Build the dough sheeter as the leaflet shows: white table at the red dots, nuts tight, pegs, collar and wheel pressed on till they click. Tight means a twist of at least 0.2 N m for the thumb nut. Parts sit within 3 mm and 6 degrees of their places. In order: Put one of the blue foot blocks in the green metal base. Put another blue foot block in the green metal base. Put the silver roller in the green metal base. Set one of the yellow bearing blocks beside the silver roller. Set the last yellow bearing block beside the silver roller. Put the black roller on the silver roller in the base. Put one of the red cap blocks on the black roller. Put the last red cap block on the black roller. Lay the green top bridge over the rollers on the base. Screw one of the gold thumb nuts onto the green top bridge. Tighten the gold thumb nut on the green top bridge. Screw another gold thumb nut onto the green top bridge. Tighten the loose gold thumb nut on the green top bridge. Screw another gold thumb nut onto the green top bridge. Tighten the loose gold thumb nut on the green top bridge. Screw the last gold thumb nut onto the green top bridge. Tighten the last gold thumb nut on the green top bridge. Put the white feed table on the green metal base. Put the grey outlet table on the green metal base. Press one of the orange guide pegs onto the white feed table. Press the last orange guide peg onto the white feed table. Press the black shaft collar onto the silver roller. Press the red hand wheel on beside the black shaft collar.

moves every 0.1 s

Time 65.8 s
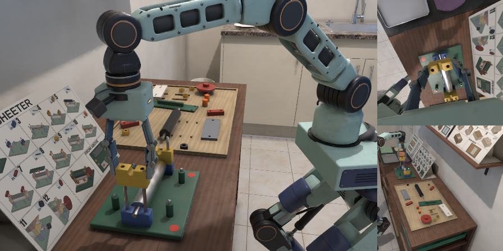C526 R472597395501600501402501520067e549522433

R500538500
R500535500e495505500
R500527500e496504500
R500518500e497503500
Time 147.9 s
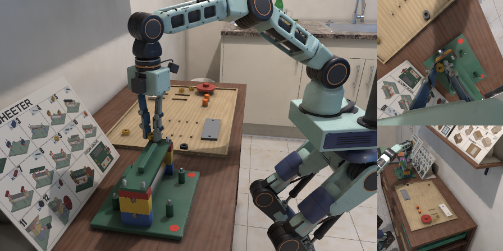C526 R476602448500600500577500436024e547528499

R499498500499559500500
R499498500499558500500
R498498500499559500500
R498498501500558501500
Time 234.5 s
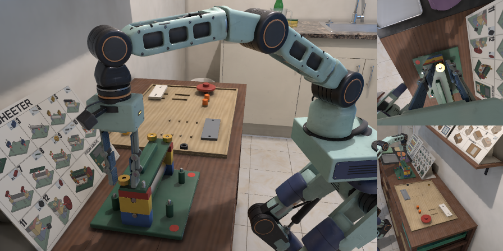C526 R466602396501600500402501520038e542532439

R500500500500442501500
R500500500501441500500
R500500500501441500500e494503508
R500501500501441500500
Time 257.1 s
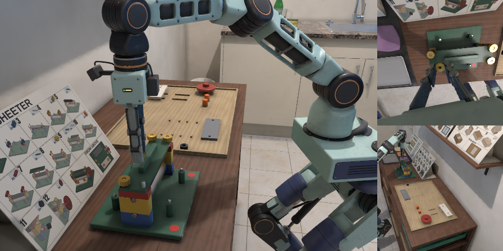C526 R475589400501600500498500600025e538526459

R508515475499484500500
R503520492499495500500
R500514501
hold
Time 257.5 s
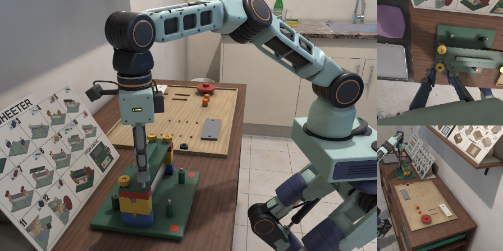C526 R477596393501600499484501599025e537529457

R500500500500500500500
hold
R500501500
R500505501
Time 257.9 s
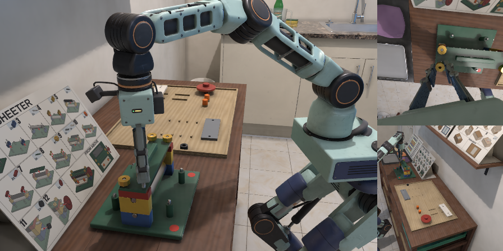C526 R477596393501600499484501599025e537529457

R499508501
R499509501
R500507500
R500504500
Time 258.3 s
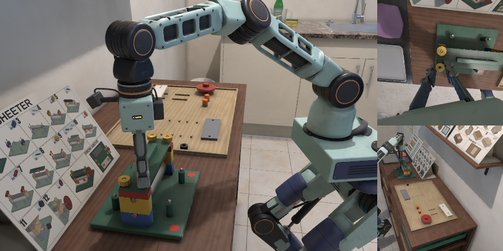C526 R477599394502600500484501599025e537529458

hold
hold
hold
R500502500
R500504500
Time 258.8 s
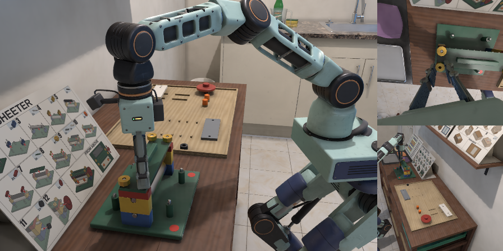C526 R477600394501600499484501599025e537529458

hold
R500501500500503501500
R500500499500518501500
R500500499500535500500
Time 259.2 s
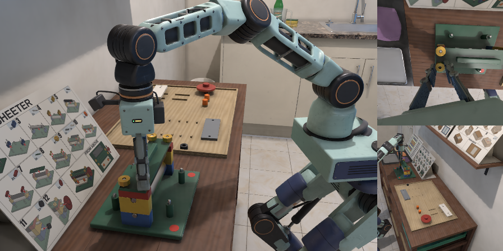C526 R477601394501600500495500600025e537529458

R500500499500549500500
R500500499500556500500
R499500499499558500500e504495496
R499500499499559500500
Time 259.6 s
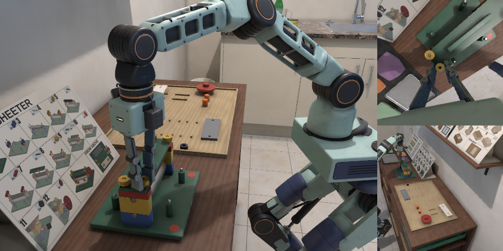C526 R477601394500600499567500575025e539526456

R499500499499559500500
R499500499500558500500
R499500499500560500500
R499500499499559500500
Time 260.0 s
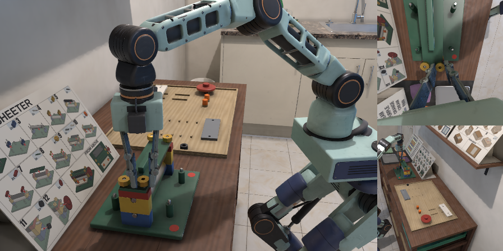C526 R477601394500600499600500496025e542524453

R499500499499559500500
R499499499500559500500
R499499499500559500500
R499499499500560500500
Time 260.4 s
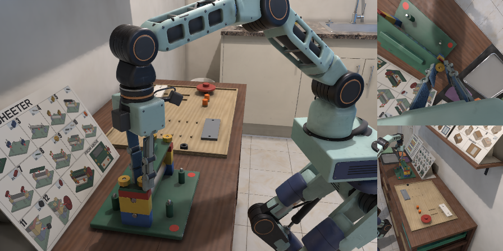C526 R477601394500600500560500420025e545522449

R499499499500559500500
R499499499500559501500e504498494
R499499499500558501500
R499499499499558500500
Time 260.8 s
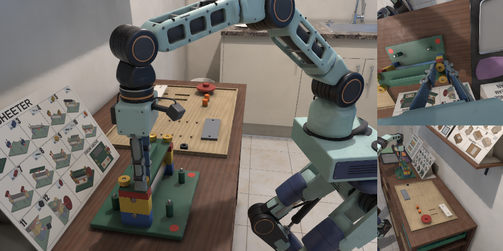C526 R477601394500600501477501403025e547522445

R499499500499559500500
R499499499500558501500
R499499499500559501500
R500499499500558501500
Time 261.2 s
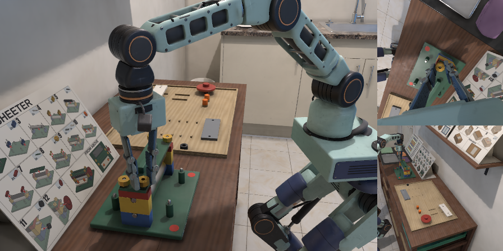C526 R477601394501600501410501456025e549522441

R500499499500559501500
R500499499499558500500
R500499499499552500500
R500499499500545501515
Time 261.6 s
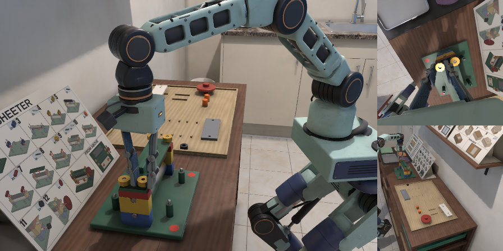C526 R477601394501600500407501538025e551522438

R499499499500526500508
R500499501500509500500
hold
hold
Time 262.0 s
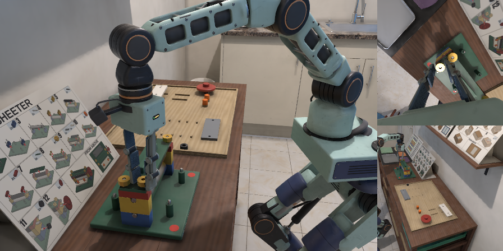C526 R477601394501600500419500558033e552522437

R500500500
hold
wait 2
R500495500500492500500
R500490499500481501500
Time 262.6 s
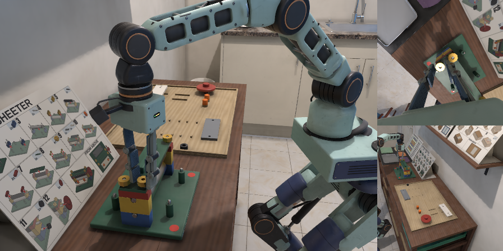C526 R477599394501600500414500551033e552522437

R500490499500465501500
R500493500500451500500
R499497500500443500500
R499499500500441500500
